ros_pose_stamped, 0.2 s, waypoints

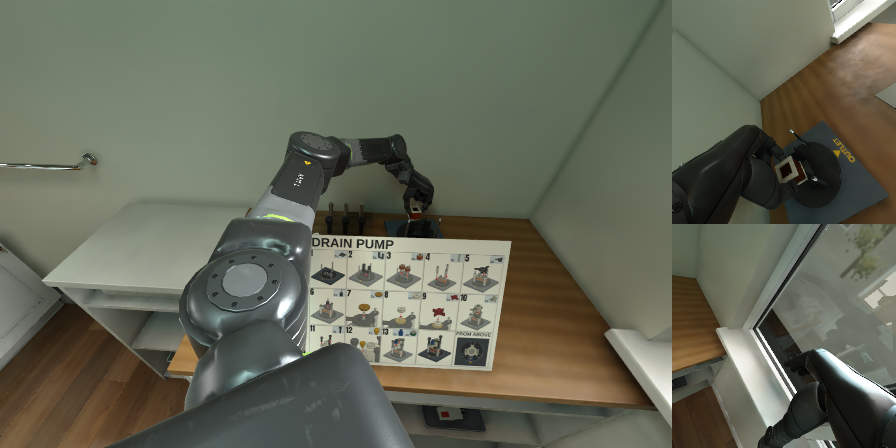R 443 -211 1308, 0 0 -100, 100 0 0, 96, tips 15 -12 123, 21 106 124, 4 106 125, -13 107 122, -28 104 102. L 533 573 972, 0 0 -100, -93 38 0, 15, tips 15 -26 124, 15 -67 126, 7 -45 63, -10 -42 56, -22 -42 51. Base. Head 65 41. Camera 28 78 1484, 32 69 -65, 91 -42 0
right_pose: {position: {x: 0.4427, y: -0.2108, z: 1.3080}, orientation: {x: 0.707, y: 0.707, z: -0.001, w: 0.000}}
right_gripper: {position: 0.0960}
right_thumb: {thumb_x: 0.0149, thumb_y: -0.0120, thumb_z: 0.1231}
right_index: {index_x: 0.0211, index_y: 0.1056, index_z: 0.1242}
right_middle: {middle_x: 0.0039, middle_y: 0.1063, middle_z: 0.1253}
right_ring: {ring_x: -0.0125, ring_y: 0.1067, ring_z: 0.1216}
right_little: {little_x: -0.0281, little_y: 0.1044, little_z: 0.1022}
left_pose: {position: {x: 0.5331, y: 0.5733, z: 0.9720}, orientation: {x: 0.557, y: -0.830, z: 0.001, w: 0.000}}
left_gripper: {position: 0.0146}
left_thumb: {thumb_x: 0.0150, thumb_y: -0.0263, thumb_z: 0.1244}
left_index: {index_x: 0.0147, index_y: -0.0666, index_z: 0.1255}
left_middle: {middle_x: 0.0065, middle_y: -0.0451, middle_z: 0.0626}
left_ring: {ring_x: -0.0100, ring_y: -0.0421, ring_z: 0.0563}
left_little: {little_x: -0.0217, little_y: -0.0416, little_z: 0.0510}
base: {forward: 0.0000, left: 0.0000, turn_left: 0.000}
head: {pan: 1.136, tilt: 0.712}

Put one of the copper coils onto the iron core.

right_pose: {position: {x: 0.4426, y: -0.2109, z: 1.3079}, orientation: {x: 0.707, y: 0.707, z: 0.000, w: 0.001}}
left_pose: {position: {x: 0.5325, y: 0.5729, z: 0.9673}, orientation: {x: 0.554, y: -0.833, z: 0.005, w: -0.001}}
left_gripper: {position: 0.0000}
left_thumb: {thumb_x: 0.0150, thumb_y: -0.0433, thumb_z: 0.1194}
left_index: {index_x: 0.0173, index_y: -0.0488, index_z: 0.1204}
left_middle: {middle_x: 0.0065, middle_y: -0.0443, middle_z: 0.0631}
left_ring: {ring_x: -0.0100, ring_y: -0.0431, ring_z: 0.0553}
left_little: {little_x: -0.0210, little_y: -0.0408, little_z: 0.0516}
base: {forward: 0.0000, left: 0.0001, turn_left: 0.000}
